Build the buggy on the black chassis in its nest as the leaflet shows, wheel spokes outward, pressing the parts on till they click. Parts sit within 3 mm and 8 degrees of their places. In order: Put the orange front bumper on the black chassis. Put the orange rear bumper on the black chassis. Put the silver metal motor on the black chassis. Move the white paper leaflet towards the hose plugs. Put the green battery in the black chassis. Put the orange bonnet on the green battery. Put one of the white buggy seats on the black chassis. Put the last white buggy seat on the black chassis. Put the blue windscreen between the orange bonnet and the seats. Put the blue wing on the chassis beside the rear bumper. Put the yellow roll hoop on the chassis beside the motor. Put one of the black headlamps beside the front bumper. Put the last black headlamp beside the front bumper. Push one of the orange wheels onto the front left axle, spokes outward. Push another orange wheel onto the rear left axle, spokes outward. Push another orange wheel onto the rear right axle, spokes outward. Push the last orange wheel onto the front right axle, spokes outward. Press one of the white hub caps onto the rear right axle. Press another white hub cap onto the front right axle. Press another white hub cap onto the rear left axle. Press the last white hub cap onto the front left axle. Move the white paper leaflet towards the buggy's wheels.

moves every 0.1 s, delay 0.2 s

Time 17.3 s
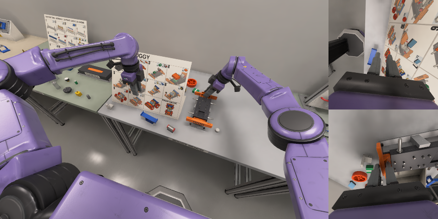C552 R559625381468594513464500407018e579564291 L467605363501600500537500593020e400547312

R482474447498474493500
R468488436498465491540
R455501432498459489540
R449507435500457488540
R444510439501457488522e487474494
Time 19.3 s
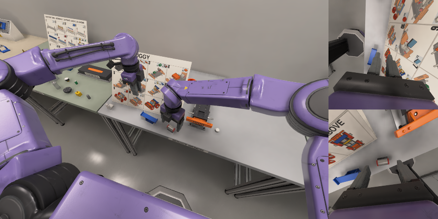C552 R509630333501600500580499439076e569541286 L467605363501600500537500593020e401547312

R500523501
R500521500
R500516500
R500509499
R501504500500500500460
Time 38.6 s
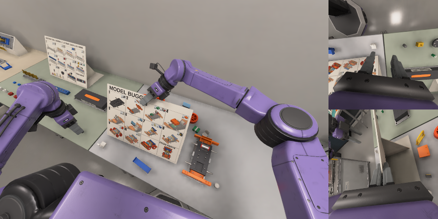C552 R475602347428569488534549580007e572564292 L401624324500600500425500566046e374596249

R500463500
R500463500
R500465500e494481497
R500470500
R500476500
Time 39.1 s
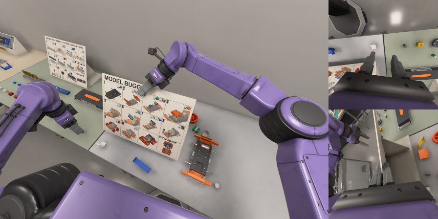C552 R475587347429569488534549580007e570556291 L401624324500600500425500566046e374596249

R500486499
hold
hold
R501499500
hold
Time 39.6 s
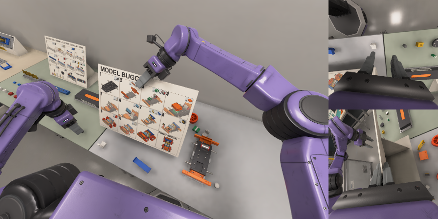C552 R475579347428569488534549580007e569552290 L401624324500600500425500566046e374596249

R502499499
R506499498499500500500
R513499496
R521499494
R529499492
R538499491
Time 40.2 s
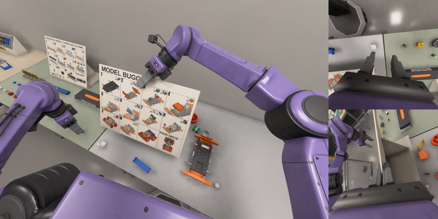C552 R478579346428569488534549580007e573552289 L401624324500600500425500566046e375596249

R546499490
R555499489
R561499488
R566499488
R569499489
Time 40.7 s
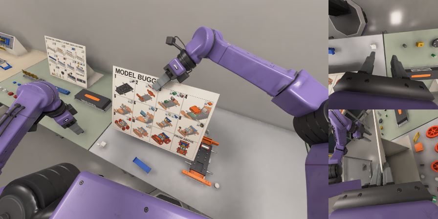C552 R497579342428569488534549580007e592552283 L401624324500600500425500566046e374596249

R570499489
R570499490
R569499490e533499469
R569499490
R569499488
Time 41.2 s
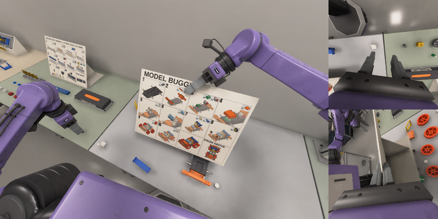C552 R530579337429569488534549580007e610554271 L401624324500600500425500566046e374596249

R569499488499501500500
R569498487500505501500
R568499486500510501500
R567499483500516501500
R567499481499521500500
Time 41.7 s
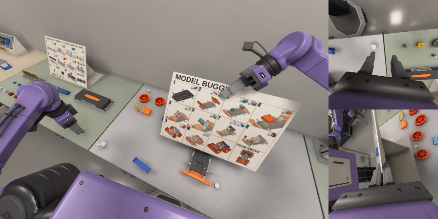C552 R558579332428569490536549579007e622555255 L401624324500600500425500566046e374596249

R566499479499526500500
R564499478499529500500
R561499476499531500500
R558499475499532501500
R555499474500532501500
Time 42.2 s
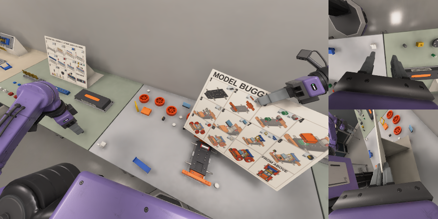C552 R590579323431569521566549557007e631560229 L401624324500600500425500566046e374596249

R553499473500531501500
R551499472499531500500
R550498472499531500500
R550499471500532500500
R551498469500532501500
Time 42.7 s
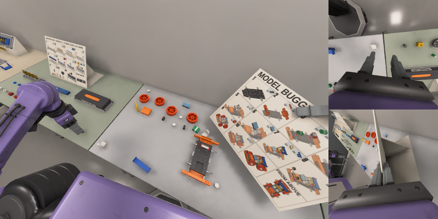C552 R612579312447569549584549522007e630570204 L401624324500600500425500566046e374596249

R553500467500532501500
R556501465500530501500e484517466
R559508466500527500500e483515468
R560516468500523500500e485512475
R557526473500516500500e488510482
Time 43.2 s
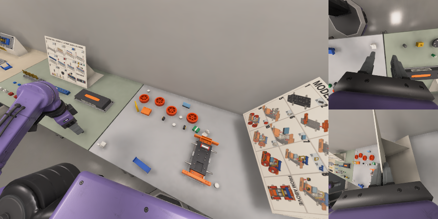C552 R636579297477569569585549479007e624579187 L401624324500600500425500566046e374596249

R553533478500509501500e492505488
R545537484
R536538488
R525535492
R515531494
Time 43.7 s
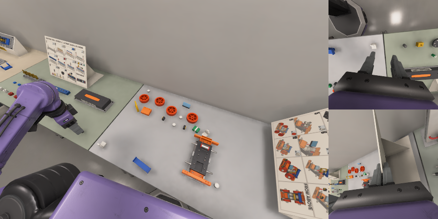C552 R660593286490568572579549464007e620582182 L401624324500600500425500566046e374596249

R507525497
R502518499
R500511500
hold
hold
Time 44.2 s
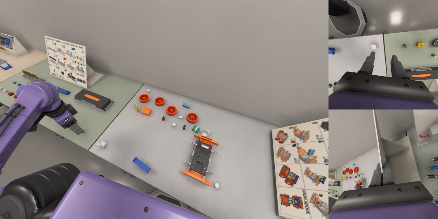C552 R666606285491569572579549463007e619583181 L401624324500600500425500566046e374596249

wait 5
R499499499
hold
hold
hold
R499502500
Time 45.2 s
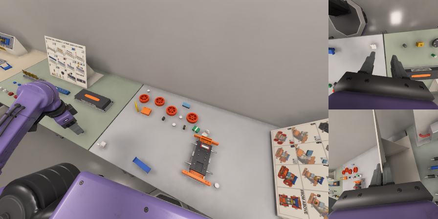C552 R666606285491569572579549463007e619584181 L401624324500600500425500566046e374596249

R499505500
R499506500
R500505500
hold
R500501500500501500527
hold
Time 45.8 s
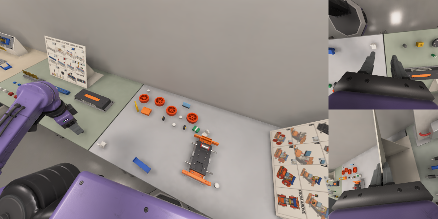C552 R666608285491569572579549463007e619584181 L401624324500600500425500566046e374596249

R499500500500500500500
hold
hold
hold
hold
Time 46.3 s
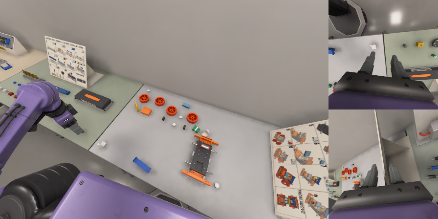C552 R666608285491569572579549463034e619584180 L401624324500600500425500566046e374596249

R502492494 L512502502
R505484488 L527503504
R509472480 L548506507
R509464476500501500500 L563508509
R498459481498505500500 L575510511e495475555
R481462492494511500500 L580510512
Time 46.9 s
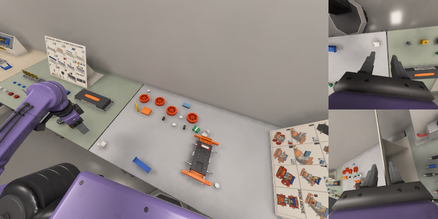C552 R668602280491569572579549463034e618584179 L412625326500600500425500566046e373591257

R460476508486523501500 L580510512
R446492519480535502500 L580511512
R441506523477544505500 L580511512
R442514521477548508500 L581512513
R445520518478550512500 L582512512e565448572
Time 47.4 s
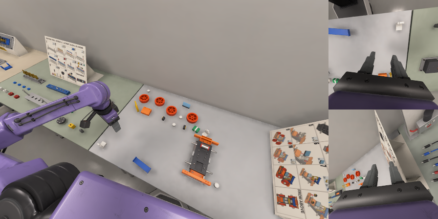C552 R654591280511580559562541433034e619579179 L448630331499600500425499566046e379567292

R446524517479550515500 L584511512e573464563
R446529516481550519500 L584512511e578479554
R446532516484548521500 L583512512e579489544
R452535514488544521500 L583513511e580497535
R460536511492537519500 L583512511e580505527
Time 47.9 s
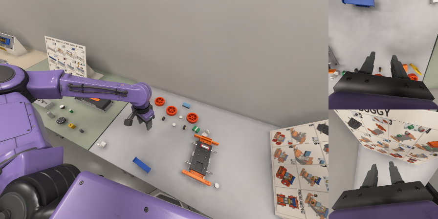C552 R629600288520597515488518402034e630570203 L483636336498600500425499566046e412550320

R474534506496526514500 L583513510e578511519
R486528503498516509500 L583513510e577517512
R495518501 L582515511e577520504
L580516511e575525497
L572518510e568530492
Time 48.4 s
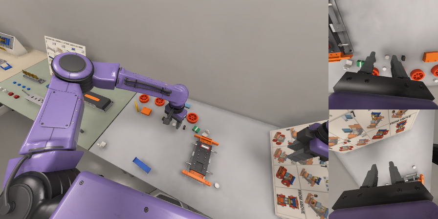C552 R615615292501600500444501417034e632570211 L520642341499600499425499566046e448555329

L561519508
L540521506
L521522503
L506516502
hold
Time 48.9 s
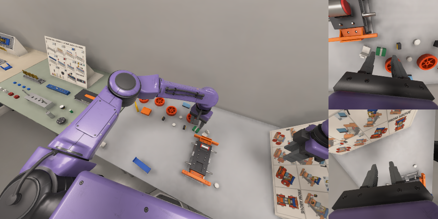C552 R615616292500600500443500418034e631570211 L547651345499600499425500566046e471567324

hold
hold
hold
hold
hold
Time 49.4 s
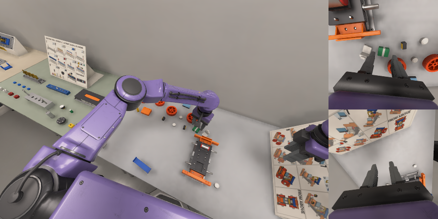C552 R616616292500600500443500418034e632570211 L548654345500600500425500566046e472568324

R499500500 L499506500
L499512500
L499520500
L500523500
L500522500
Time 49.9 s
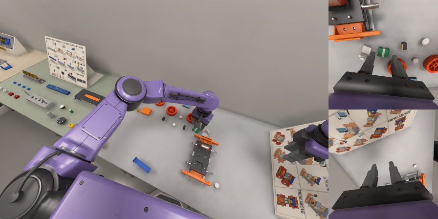C552 R616616292500600500443500418034e632570211 L548656345500600500425500566046e473570324

L500517500e503514499
L499509500
L499504500500500500460
L499501500500500500460
L500500500500500500464
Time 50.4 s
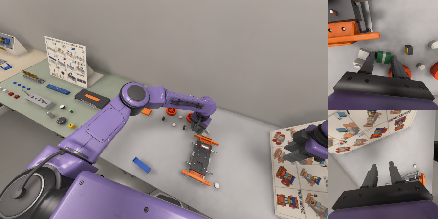C552 R615616292500600500443500418034e632570211 L547664345500600500425500566045e474575324

hold
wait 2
L500489500
L500477499500501500500
L499457494500504500500
L497445485500510500500e485466505
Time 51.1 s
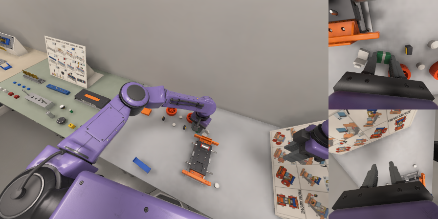C552 R615616292500600500443500418034e632570210 L547659345500600500425500566036e473572324

L496440470500520500500e481462504
L494444456500529500500e480466503
L492454443499538501500e483472501
L490464434499544501500e486478500
L489477428499548501500e492486499
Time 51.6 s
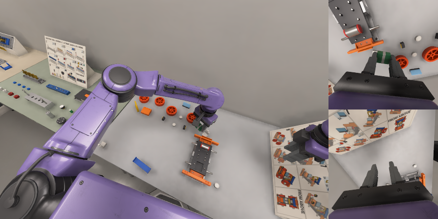C552 R615616292500600500443500418034e632570211 L546637331501600501450500587036e465557326

L490487426500550501500e498494499
L490502427500549501500e505506500
L490515431500546501500e511513500
L492529446499536501500e514521500
L495537465499524500500e513524500
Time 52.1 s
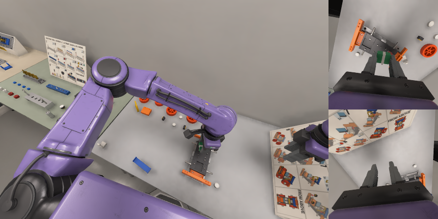C552 R615616292500600500443500418034e632570211 L540634297500600501528499596036e465556325

L498537483e509525501
L499529494
L499517499500501500500
hold
hold
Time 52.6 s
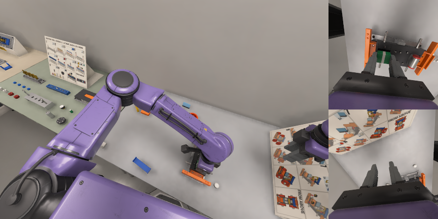C552 R615616292500600500443500418034e632570210 L540647290500600500542500591036e469564325

hold
hold
L500501500
L500502500
L500503500
L499504500
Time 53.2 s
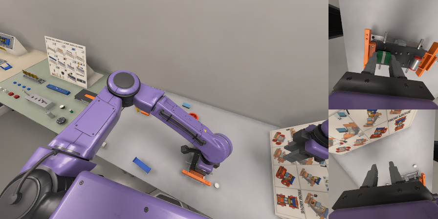C552 R615616292500600500443500418034e632570211 L540648290500600500542500591036e469565325

L499508500
L499512500
L499513500
hold
L500511500
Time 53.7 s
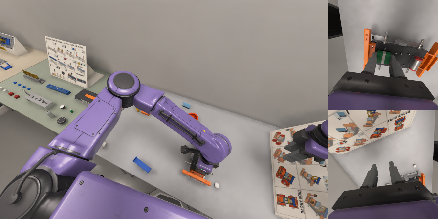C552 R616616293501600500443501418034e633570211 L540648291501600500542499591036e469565326

L500508500
hold
hold
hold
L500505500
